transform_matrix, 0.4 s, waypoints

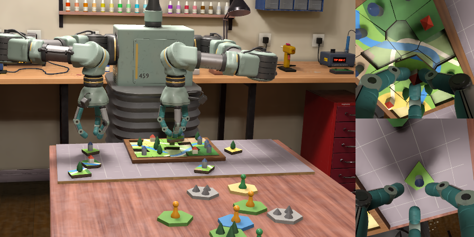R 379 -242 823, 0 0 -100, -77 -64 0, 36, tips 0 -26 146, 22 13 146, -23 13 146. L 413 6 828, 0 1 -100, 100 -1 0, 13, tips 0 14 145, 14 -8 146, -12 -6 146. Base. Camera 2166 -373 1299, -95 21 -23, 21 98 3
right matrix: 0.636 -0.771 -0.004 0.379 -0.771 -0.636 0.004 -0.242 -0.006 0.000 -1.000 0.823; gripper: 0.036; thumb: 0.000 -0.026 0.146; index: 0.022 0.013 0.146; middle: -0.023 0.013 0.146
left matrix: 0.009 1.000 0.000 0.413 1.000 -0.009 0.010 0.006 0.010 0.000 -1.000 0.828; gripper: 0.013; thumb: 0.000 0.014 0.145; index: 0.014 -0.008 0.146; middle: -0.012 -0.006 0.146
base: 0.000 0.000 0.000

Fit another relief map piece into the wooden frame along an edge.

right matrix: 0.728 -0.685 0.001 0.383 -0.685 -0.728 0.000 -0.255 0.000 0.000 -1.000 0.816; middle: -0.023 0.012 0.146
left matrix: 0.009 1.000 0.003 0.415 1.000 -0.009 0.006 -0.001 0.006 0.003 -1.000 0.805; gripper: 0.000; thumb: 0.000 0.005 0.141; index: 0.000 0.000 0.139; middle: -0.001 0.000 0.139
